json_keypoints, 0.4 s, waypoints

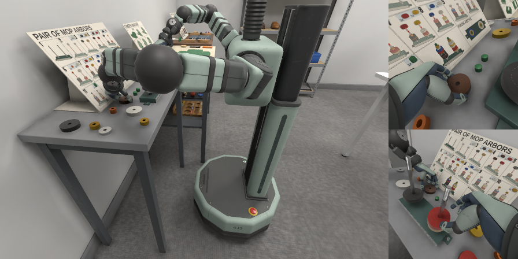R 451 -76 927, -13 49 -86, 97 26 0, 25, tips 13 13 104, 13 66 105, 5 37 62, -9 33 55. L 542 103 833, -21 -45 -87, -91 41 1, 32, tips 13 -9 105, 13 -68 105, 5 -38 52, -8 -36 47. Base. Camera 177 740 1150, 9 -81 -57, -99 -11 0
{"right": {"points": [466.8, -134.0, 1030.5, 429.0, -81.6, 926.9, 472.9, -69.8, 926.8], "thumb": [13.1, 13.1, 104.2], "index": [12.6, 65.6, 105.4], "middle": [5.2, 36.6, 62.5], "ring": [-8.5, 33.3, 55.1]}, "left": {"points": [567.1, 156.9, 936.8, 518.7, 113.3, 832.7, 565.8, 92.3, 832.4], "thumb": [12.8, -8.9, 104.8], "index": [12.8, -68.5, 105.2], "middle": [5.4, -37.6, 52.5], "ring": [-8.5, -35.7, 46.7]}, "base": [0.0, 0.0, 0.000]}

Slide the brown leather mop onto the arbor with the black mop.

{"right": {"points": [466.8, -134.2, 998.8, 429.3, -81.6, 895.1, 473.0, -70.0, 895.1], "thumb": [12.9, 13.1, 104.2], "index": [12.6, 65.8, 105.4], "middle": [5.2, 36.5, 61.9], "ring": [-8.5, 33.1, 54.9]}, "left": {"points": [567.0, 157.0, 936.8, 525.5, 110.3, 832.7, 558.8, 95.4, 832.5], "thumb": [12.9, -17.7, 103.8], "index": [13.0, -60.4, 105.3], "middle": [5.4, -37.1, 53.1], "ring": [-8.4, -35.2, 47.0]}}
